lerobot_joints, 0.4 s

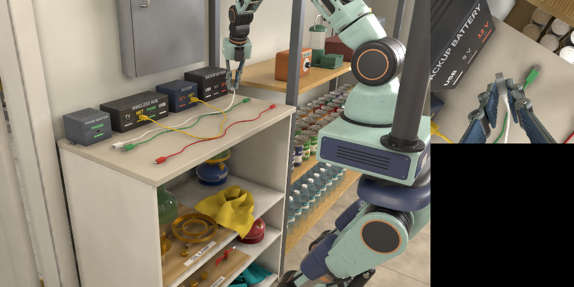R joints 0 41 -26 91 15 33 13, 618 -232 931, 26 -23 -94, -66 -75 0, 16. Torso joints 349. Base. Camera -238 1017 1315, 55 -74 -39, -80 -60 0
{"j1.pos": 0.1, "j2.pos": 40.5, "j3.pos": -25.7, "j4.pos": 91.0, "j5.pos": 15.2, "j6.pos": 33.2, "j7.pos": 12.8, "grip.pos": 11, "t1.pos": 349.1, "forward.pos": 0.0, "left.pos": 0.0, "turn_left.pos": 0.0}

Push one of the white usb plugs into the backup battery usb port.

{"j1.pos": 15.8, "j2.pos": 39.2, "j3.pos": -6.5, "j4.pos": 90.6, "j5.pos": 14.7, "j6.pos": 31.4, "j7.pos": -21.5, "grip.pos": 0, "t1.pos": 349.1, "forward.pos": 0.1, "left.pos": 0.0, "turn_left.pos": 0.0}
